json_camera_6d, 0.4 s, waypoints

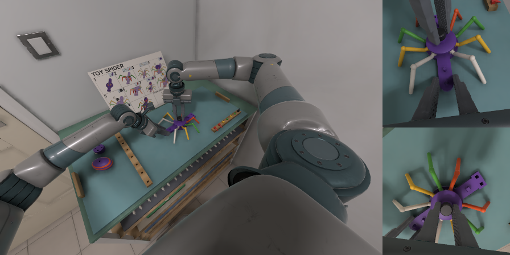R -63 -53 735, 0 65 76, 100 3 -2, 25. L -137 21 718, 42 24 87, 68 56 -48, 29. Base. Head -39 49. Camera 1390, 0 -65 -76
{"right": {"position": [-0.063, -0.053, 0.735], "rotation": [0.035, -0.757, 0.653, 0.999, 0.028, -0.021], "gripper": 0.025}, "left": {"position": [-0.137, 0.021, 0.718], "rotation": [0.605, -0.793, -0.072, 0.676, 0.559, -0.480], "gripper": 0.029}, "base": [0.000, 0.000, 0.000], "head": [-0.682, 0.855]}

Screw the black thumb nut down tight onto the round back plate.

{"right": {"position": [-0.063, -0.053, 0.735], "rotation": [0.867, -0.375, 0.329, 0.499, 0.657, -0.565], "gripper": 0.000}, "left": {"position": [-0.137, 0.021, 0.717], "rotation": [0.605, -0.793, -0.074, 0.675, 0.560, -0.480], "gripper": 0.019}, "base": [0.000, 0.000, 0.000], "head": [-0.679, 0.856]}
